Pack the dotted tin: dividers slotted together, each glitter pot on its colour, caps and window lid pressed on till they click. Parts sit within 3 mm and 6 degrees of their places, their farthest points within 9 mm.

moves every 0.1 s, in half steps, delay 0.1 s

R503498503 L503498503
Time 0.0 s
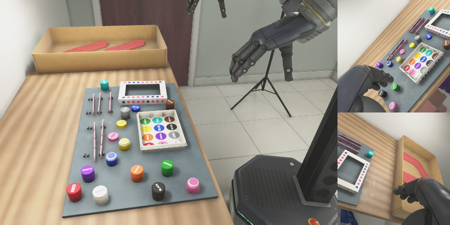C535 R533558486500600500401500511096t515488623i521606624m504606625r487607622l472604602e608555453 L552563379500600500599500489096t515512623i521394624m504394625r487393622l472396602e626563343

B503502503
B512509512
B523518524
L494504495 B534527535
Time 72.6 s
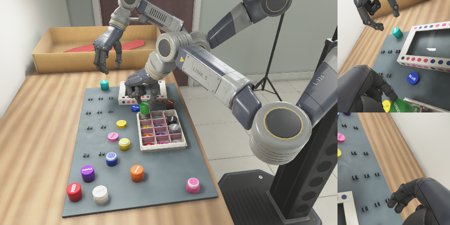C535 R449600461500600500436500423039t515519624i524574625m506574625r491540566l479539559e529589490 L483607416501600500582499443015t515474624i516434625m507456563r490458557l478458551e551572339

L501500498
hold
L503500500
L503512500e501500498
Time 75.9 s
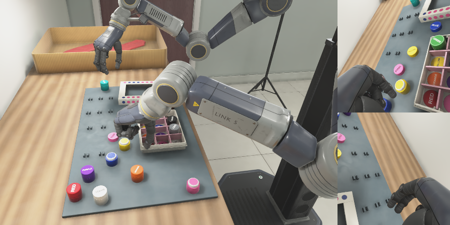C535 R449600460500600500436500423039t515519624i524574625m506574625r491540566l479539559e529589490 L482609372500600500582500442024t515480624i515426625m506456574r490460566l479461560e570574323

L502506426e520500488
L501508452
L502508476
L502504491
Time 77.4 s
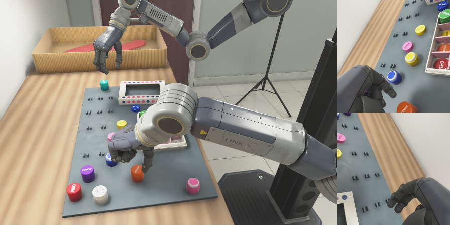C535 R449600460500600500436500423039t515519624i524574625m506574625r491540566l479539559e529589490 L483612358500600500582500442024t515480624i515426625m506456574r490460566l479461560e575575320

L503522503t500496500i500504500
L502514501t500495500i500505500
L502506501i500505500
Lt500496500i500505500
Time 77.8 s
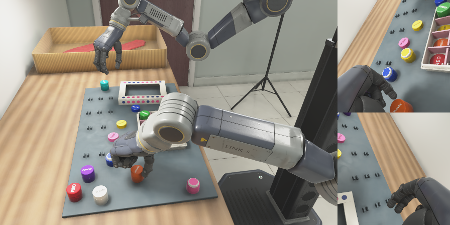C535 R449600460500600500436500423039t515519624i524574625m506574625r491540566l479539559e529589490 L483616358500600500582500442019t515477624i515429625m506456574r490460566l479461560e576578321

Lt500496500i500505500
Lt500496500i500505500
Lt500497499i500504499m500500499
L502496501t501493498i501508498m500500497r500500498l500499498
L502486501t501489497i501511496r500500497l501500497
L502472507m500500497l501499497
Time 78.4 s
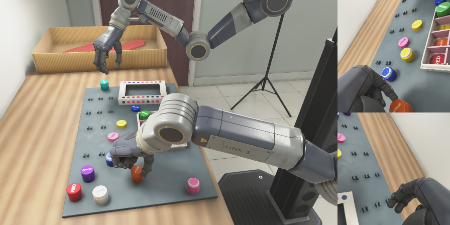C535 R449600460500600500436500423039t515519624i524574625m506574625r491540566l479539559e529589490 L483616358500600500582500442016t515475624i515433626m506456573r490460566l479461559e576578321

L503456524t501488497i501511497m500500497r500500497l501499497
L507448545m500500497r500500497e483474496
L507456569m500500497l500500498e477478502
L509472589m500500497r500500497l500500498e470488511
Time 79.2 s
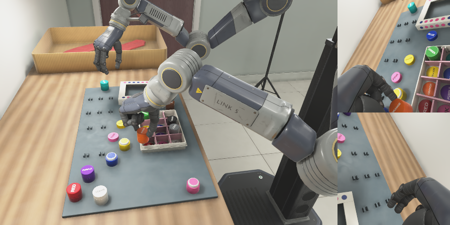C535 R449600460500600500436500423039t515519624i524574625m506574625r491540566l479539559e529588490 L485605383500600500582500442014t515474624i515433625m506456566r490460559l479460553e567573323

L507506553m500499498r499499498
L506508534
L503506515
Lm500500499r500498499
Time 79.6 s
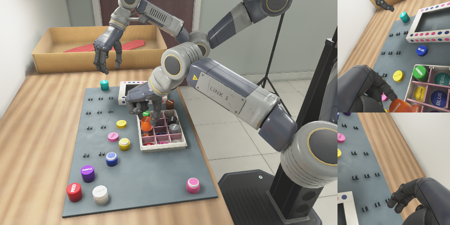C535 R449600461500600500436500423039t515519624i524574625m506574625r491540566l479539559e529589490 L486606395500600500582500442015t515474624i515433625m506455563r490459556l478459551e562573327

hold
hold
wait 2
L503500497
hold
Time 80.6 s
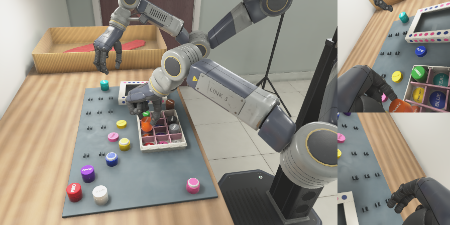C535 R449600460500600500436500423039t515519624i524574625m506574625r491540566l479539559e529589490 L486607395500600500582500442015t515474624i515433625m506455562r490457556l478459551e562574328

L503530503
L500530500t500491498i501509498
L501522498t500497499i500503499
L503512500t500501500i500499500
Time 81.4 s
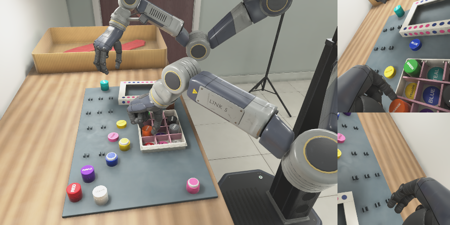C535 R449600460500600500436500423039t515519624i524574625m506574625r491540566l479539559e529589490 L486615396500600500582500442018t514476624i515430625m506455562r490457556l478459551e565578329

Lm500501506l500501503
Lt501502500m500499507r500502507l501502506
L500486497m500500506r500500504
L496474492m500500505r500500502l500500503e492480494
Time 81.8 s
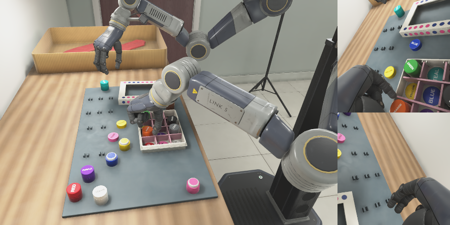C535 R449600460500600500436500423039t515519624i524574625m506574625r491540566l479539559e529589490 L486615396500600500582500442024t514481624i515426625m506456568r490459560l478460555e564578329

L481470476m500500502r500500502l500500502
L463474454m500500502r500500502l500500502
L449484439m500500502
L443492428r500500502
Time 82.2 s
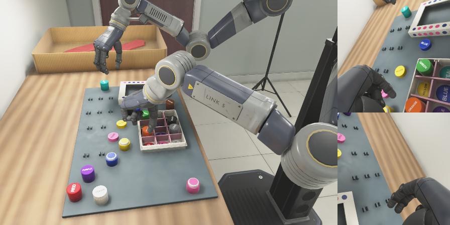C535 R449600461500600500436500423039t515519624i524574625m506574625r491540566l479539559e529588490 L482609390500600500582500442025t515481624i515426625m506456572r490459564l478461558e563574327

L440498426
L440498426r500501501
L441498427e471476512
L441498427e467472517
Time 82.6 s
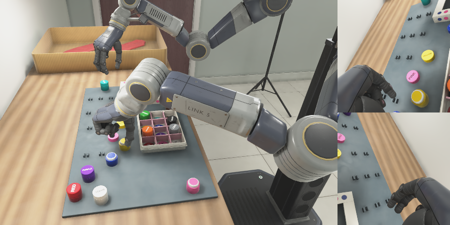C535 R449600460500600500436500423039t515519624i524574625m506574625r491540566l479539559e529589490 L468609374500600500582500442025t515481624i515426625m506456574r490459566l478461559e559571329

L446500434e464476524
L454504443e466480529
L468508460e474486525
L482508477
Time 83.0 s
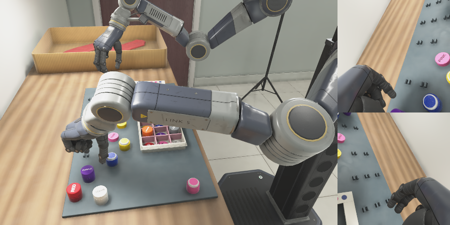C535 R449600460500600500436500423039t515519624i524574625m506574625r491540566l479539559e529589490 L456609360500600500582500442025t515481624i515426625m506456574r490460566l478461559e552565333

L493504489
L500500497
hold
hold
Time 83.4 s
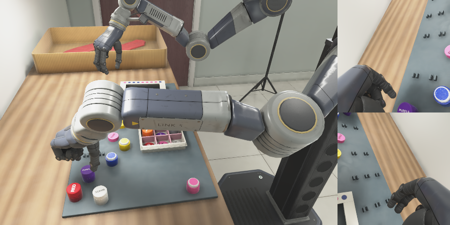C535 R449600460500600500436500423039t515519624i524574625m506574625r491540566l479539559e529589490 L453610357500600500582500442025t515481624i515426625m506456574r490460566l478461559e550564336

hold
L503512500
L504522498500498500500
L504526501
L504522501t500496500i500504500
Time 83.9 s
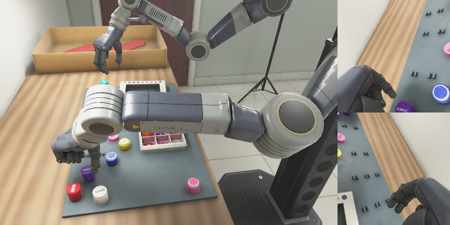C535 R449600460500600500436500423039t515519624i524574625m506574625r491540566l479539559e529589490 L453613356500600500582500443025t515481624i515426625m506456574r490460566l478461559e550566336

L504514501t500495500i500505500
L502506501
Lt500496500i500505500
Lt500496500i500505500
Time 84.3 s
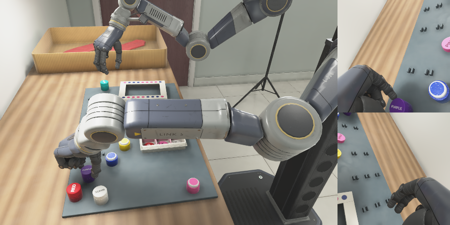C535 R449600460500600500436500423039t515519624i524574625m506574625r491540566l479539559e529589490 L453617356500600500582500443018t515476624i515430625m506456574r490460566l478461559e550567336

hold
Lt500498499i501502499
Lt500494498i501506498m500500498r500500499l500500499
Lt501490497i502511497m500500497r500500497l501500497
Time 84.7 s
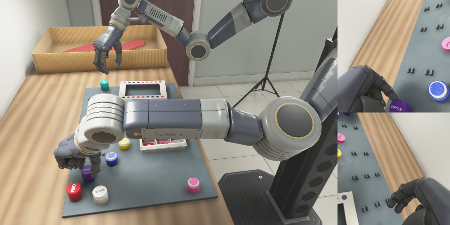C535 R449600460500600500436500423039t515519624i524574625m506574625r491540566l479539559e529589490 L453617357500600500582500443016t515475624i515432625m506456574r490460566l478461559e550567336

L504490501t501489498
L504478501m500500497r500500497
L512462510m500500497r500500497l501500498
L525448523m500500497l500500498
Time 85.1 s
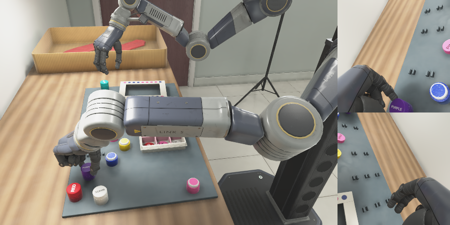C535 R449600460500600500436500423039t515519624i524574625m506574625r491540566l479539559e529589490 L453614357500600500582500443015t515474624i516433625m507456570r490460562l479461556e551567336

L543450539m500500497r500500497l500500498e526494469
L559466555m500500497r500500497l500500498e535504467
L571482565e537516471
L573494569m500500497r500499498l500499498e534520479
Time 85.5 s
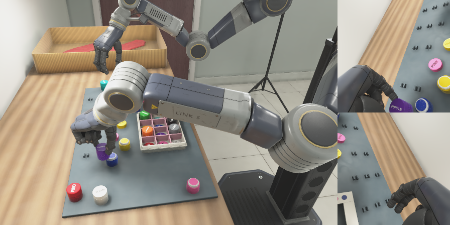C535 R449600460500600500436500423039t515519624i524574625m506574625r491540566l479539559e529589490 L464605366500600500582500443015t515474624i516433625m507456567r490460559l479460554e556566329

L571498570e528520485
L571498570e525518489
L573500569m500499498r499499499l500499499e521518494
L573500569e517514496
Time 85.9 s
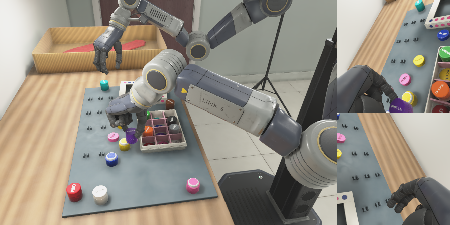C535 R449600460500600500436500423039t515519624i524574625m506574625r491540566l479539559e529589490 L479605381500600500582500443015t515474624i516433625m507456564r490459558l479459552e563571325

L568500565e511514499
L560502559t502490498r500499499l500499499e506512502
L548506546e502510504
L532508530
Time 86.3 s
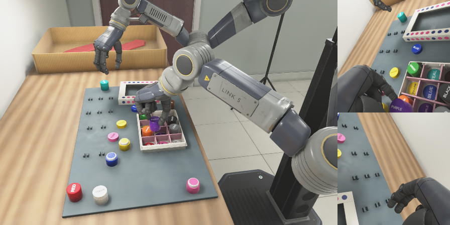C535 R449600460500600500436500423039t515519624i524574625m506574625r491540566l479539559e529588490 L493606394500600500582500443015t516474624i516433625m507455563r490458557l478458551e567574324

L517508517
hold
hold
hold
L501512498
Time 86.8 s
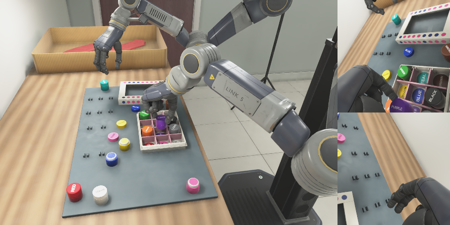C535 R449600460500600500436500423039t515519624i524574625m506574625r491540566l479539559e529589490 L496607397500600500582500443015t516474624i516433625m507455563r490458556l478458551e567575325

L503528497
L503534497
L501532498t500492498i500507498r500499500
L503524500t500497500i500502500
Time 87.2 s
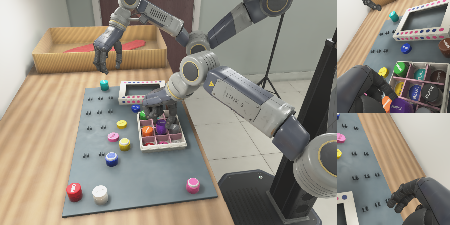C535 R449600460500600500436500423039t515519624i524574625m506574625r491540566l479539559e529589490 L496612397500600500582500443015t516474624i516433625m507455563r490458556l478458551e569578325

L502512501t500501500i500499500r500501500
L502504501t500502500i501498500r500501500
Lt500503500i500497500
Lt500504500i500496500
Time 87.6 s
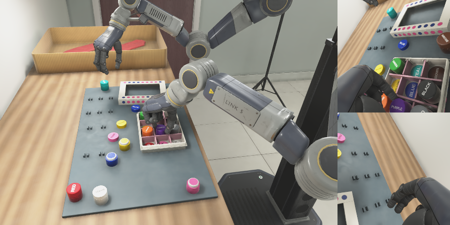C535 R449600460500600500436500423039t515519624i524574625m506574625r491540566l479539559e529589490 L496616397500600500582500443018t516476624i515431625m507455563r490458556l478458551e570580326

Li500497500m500500501r500500501l500500501
Lt500503500i500498500m500501505r500500503l500502504
L503496500i500499500m500501506r500501503l500501503
L500484497i500499500m500500506r500501507l500501504
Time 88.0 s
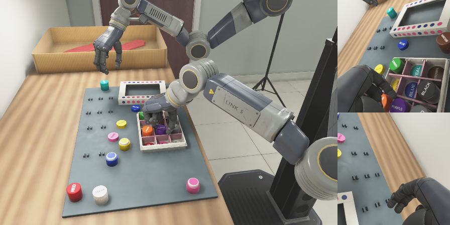C535 R449600460500600500436500423039t515519624i524574625m506574625r491540566l479539559e529589490 L496616397500600500582500443023t516479624i515428625m507455564r490458557l478458552e570580326

L496472492m500500506r500501505
L486468470i500499500m500500505l501502504e496476486
L473472446t499500500r500500502l501502503e501474483
L460482427m500500502r500500502l501501503e504480485
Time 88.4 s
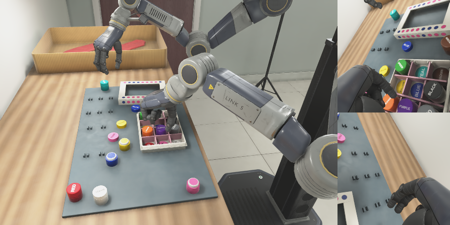C535 R449600461500600500436500423039t515519624i524574625m506574625r491540566l479539559e529589490 L494611394500600500582500443024t516480624i515427625m507456572r490460563l478460556e569577325

L453492416r500500502e506486490
L451498412e501488493
L453498413e495488496
L453500413e490488499
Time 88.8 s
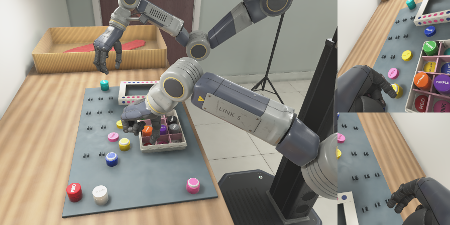C535 R449600460500600500436500423039t515519624i524574625m506574625r491540566l479539559e529589490 L484609377500600500582500443024t515480624i515426625m507456574r490460566l479461559e570573322

L453498413e485484503
L453498413e479482506
L454500415
L456502421499502502500
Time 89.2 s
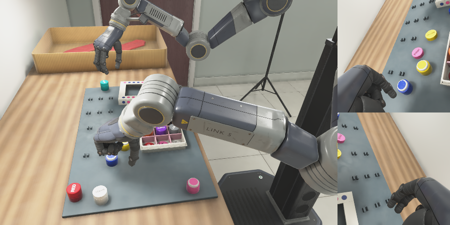C535 R449600460500600500436500423039t515519624i524574625m506574625r491540566l479539559e529589490 L473609357500600500582500443024t515480624i515426625m507456574r490460566l479461559e567570322

L463504432
L475506453
L486508473
L496504489
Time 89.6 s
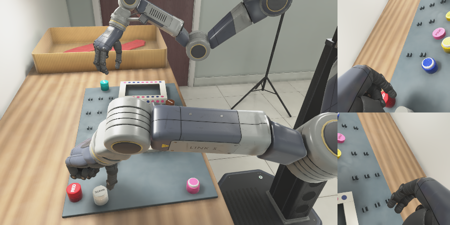C535 R449600460500600500436500423039t515519624i524574625m506574625r491540566l479539559e529589490 L465610343500600500582500442024t515480624i515426625m507456574r490460566l479461559e561567325

L501500498
hold
hold
L503510500500498500500
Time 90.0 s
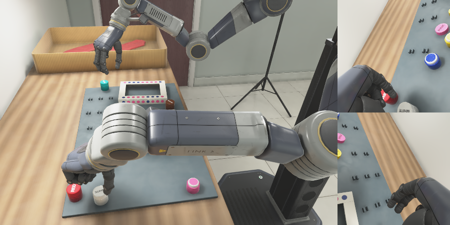C535 R449600460500600500436500423039t515519624i524574625m506574625r491540566l479539559e529589490 L464611341500600500582500442024t515480624i515426625m507456574r490460566l479461559e561567326

L503522500
L504526501
L503522503t500496500i499503500
L502512501t500495500i499504500
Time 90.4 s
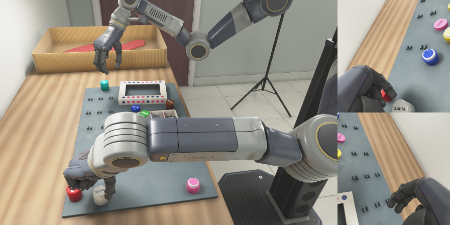C535 R449600460500600500436500423039t515519624i524574625m506574625r491540566l479539559e529589490 L464615341500600500582500443024t515480624i515426625m507456574r490460566l479461559e561569326

L502504501t500495500i500504500
Lt500496500i500505500
Lt500496500i500505500
Lt500496500
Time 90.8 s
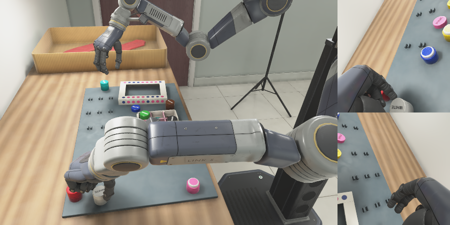C535 R449600460500600500436500423039t515519624i524574625m506574625r491540566l479539559e529589490 L464617341500600500582500443017t515475624i515431625m507456574r490460566l479461559e561570327

Lt500497499
Lt500493498i501507498m500500498r500500498l500500499
L502500501t501489497i502511497m500500497r500500497l501500497
L503492503
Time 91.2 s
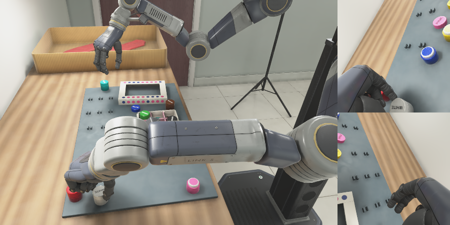C535 R449600460500600500436500423039t515519624i524574625m506574625r491540566l479539559e529589490 L464617341500600500582500443015t515474624i515432625m507456573r490460565l479461559e561570327

L505476504t501488497i502511497m500500497r500500497
L512458513m500500497r500500497l500500498e506482487
L528446529m500500497l500500498e519482477
L547450550m500500497r500500497l500500498
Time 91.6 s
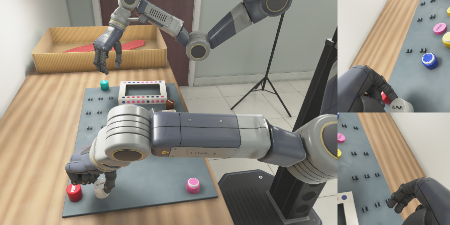C535 R449600460500600500436500423039t515519624i524574625m506574625r491540566l479539559e529589490 L466611343500600500582500443014t515473624i515433625m507456569r490460561l479461555e562568325

L561468567m500500497l500499498
L568486578m500500497r500499497l500499498
L569494579e537518487
L569498579m500500497l500499498e532516490
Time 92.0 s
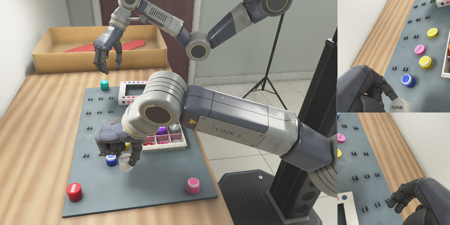C535 R450600460500600500436500423039t515519624i524574625m506574625r491540566l479539559e529589490 L479605357499600500582500443014t515473624i515433625m507456566r490459558l479460553e571570320

L572498579r499499498e526516493
L571498580e521516497
L569498579e516514500
L568500575m500499499r500498499l500499499e510514503
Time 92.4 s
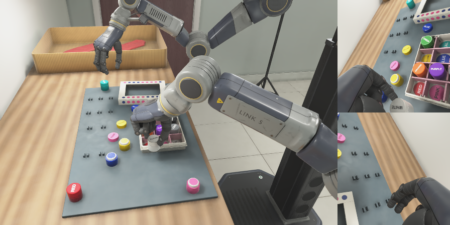C535 R449600460500600500436500423039t515519624i524574625m506574625r491540566l479539559e529589490 L494605374499600500582501443014t515473624i515433625m507456563r490458556l478459551e577573318

L563504568e507514504
L550506555e500512506
L533508538e498510506
L517508520
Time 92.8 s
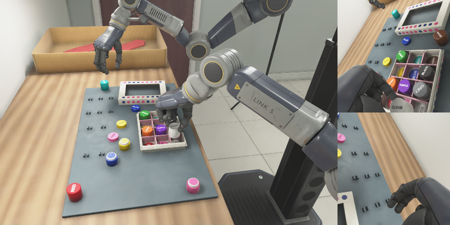C535 R449600460500600500436500423039t515519624i524574625m506574625r491540566l479539559e529589490 L506606388499600500582500443015t515473624i515433625m507455562r490457556l478458550e580576318

L508504506
hold
hold
L503512500
L503526497
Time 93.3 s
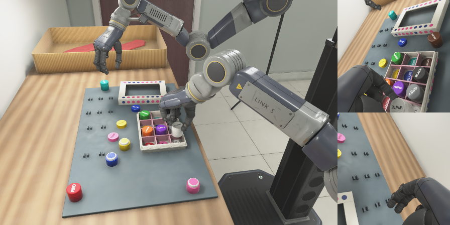C535 R449600460500600500436500423039t515519624i524574625m506574625r491540566l479539559e529589490 L507607389500600500582500443015t515473624i515433625m507455562r490457556l478458550e580577319

L504532498
L503530500t501492498i501508498
L502522501t500497500i500503500
L502512501t500501500i500499500
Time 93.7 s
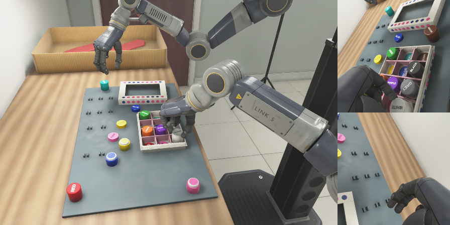C535 R449600460500600500436500423039t515519624i524574625m506574625r491540566l479539559e529589490 L508613389500600500582500443015t515473624i515432625m507455562r490457556l478458550e582581320

Lt500502500i500498500
Lt500503500i500497500
Lt500504500i500496500
Li500497500m500500501
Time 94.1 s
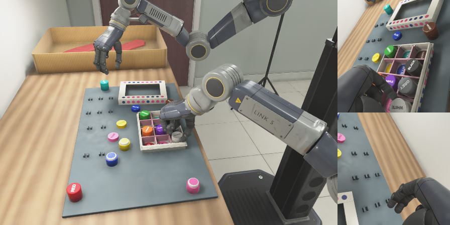C535 R449600460500600500436500423039t515519624i524574625m506574625r491540566l479539559e529589490 L508615389500600500582500443018t515476624i515430625m507455562r490457556l478458550e583582320

Lt500503500m500501505r500501502l500501501
L502498501t500502500i500499500m500501506r500502506l501502505
L500486500m499500506r500502504l501503505
L494474495500498500500t500501500m499500506r500502507l501502506
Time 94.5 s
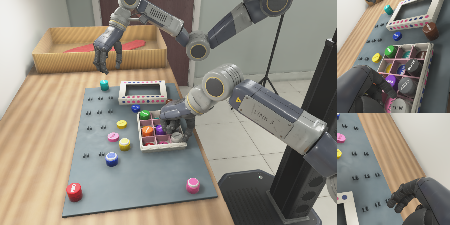C535 R449600460500600500436500423039t515519624i524574625m506574625r491540566l479539559e529589490 L508615389500600500582500443023t515479624i515427625m507456567r490458559l478460553e583582320

L474470478500496500500m500500505
L453474460500494500500m500500502r500501505l500500503e477472494
L437484447500492500500m500500502r500500502e474472497
L427494441500490500500r500500502l500500502e473480501
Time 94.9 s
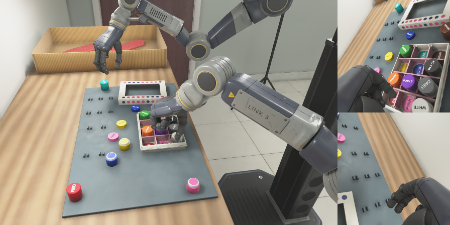C535 R449600460500600500436500423039t515519624i524574625m506574625r491540566l479539559e529589490 L500609383500600500584500446024t515480624i515426625m506456572r490460565l479461558e580578319

L424498438500490500500r500500501e469484506
L425500440500490500500m500500501e467484509
L425498440499490502500e465482510
L424498438500490503500e462482515
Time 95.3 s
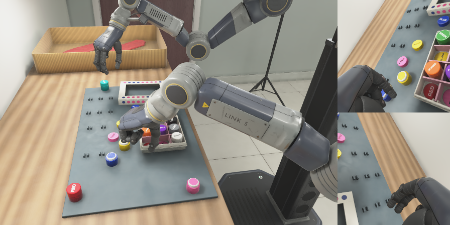C535 R449600460500600500436500423039t515519624i524574625m506574625r491540566l479539559e529589490 L483609370501600500588499452024t515480624i515426625m506456574r490460566l478461560e573573320

L425498437499490502500e459480518
L426500438499490502500e454478521
L425500440499490502500e448476527
L425500440500490500500e445474535
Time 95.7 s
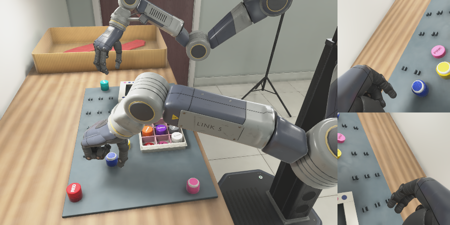C535 R449600460500600500436500423039t515519624i524574625m506574625r491540566l479539559e529589490 L466609356501600500591500459024t515480624i515426625m506456574r490460566l478461560e564569324

L431500445499490502500e445474537
L442504451499492502500e450476541
L460506467499494502500
L477508481
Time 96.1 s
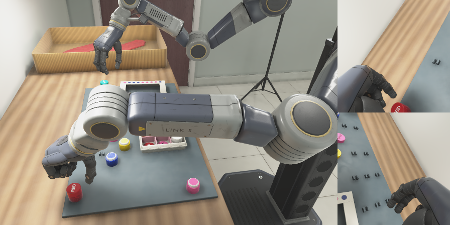C535 R449600460500600500436500423039t515519624i524574625m506574625r491540566l479539559e529589490 L451610345501600501594499465024t515480624i515426625m506456574r490460566l478461560e553563331

L492506491499498502500
hold
hold
hold
